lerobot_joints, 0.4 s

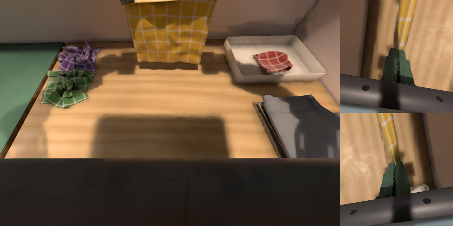R joints 132 31 -69 83 94 -88 -40, 614 -118 1089, 30 36 -88, 94 1 33, 2. L joints 134 30 -75 83 95 -85 -38, 616 103 1079, 31 -34 -89, -94 1 -33, 2. Torso joints 339. Base. Head 0 62. Camera 201 0 1220, 47 0 -88, 0 -100 0
{"right_j1.pos": 131.8, "right_j2.pos": 31.2, "right_j3.pos": -69.4, "right_j4.pos": 83.1, "right_j5.pos": 93.7, "right_j6.pos": -88.4, "right_j7.pos": -39.9, "right_grip.pos": 2, "left_j1.pos": 134.3, "left_j2.pos": 30.0, "left_j3.pos": -75.0, "left_j4.pos": 83.0, "left_j5.pos": 95.2, "left_j6.pos": -84.9, "left_j7.pos": -38.3, "left_grip.pos": 2, "t1.pos": 338.7, "forward.pos": 0.0, "left.pos": 0.0, "turn_left.pos": 0.0, "pan.pos": 0.0, "tilt.pos": 61.9}

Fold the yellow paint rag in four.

{"right_j1.pos": 127.2, "right_j2.pos": 35.1, "right_j3.pos": -70.6, "right_j4.pos": 91.9, "right_j5.pos": 90.9, "right_j6.pos": -84.3, "right_j7.pos": -36.1, "right_grip.pos": 2, "left_j1.pos": 129.9, "left_j2.pos": 33.9, "left_j3.pos": -75.8, "left_j4.pos": 92.0, "left_j5.pos": 92.5, "left_j6.pos": -81.6, "left_j7.pos": -34.0, "left_grip.pos": 0, "t1.pos": 338.4, "forward.pos": 0.0, "left.pos": 0.1, "turn_left.pos": 0.0, "pan.pos": 0.0, "tilt.pos": 61.9}
